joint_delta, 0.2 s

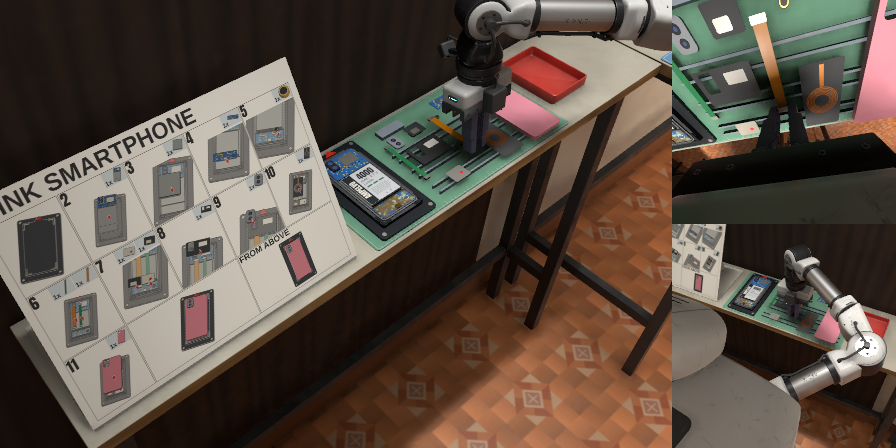R joints 44 101 -81 106 -70 100 -122, 680 80 26, -14 -1 -99, 10 -100 -1, 13. Torso joints 556. Base. Camera 95 782 783, 55 -40 -74, -58 -81 1

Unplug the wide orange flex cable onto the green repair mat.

R500495494504494495501495 B500500500
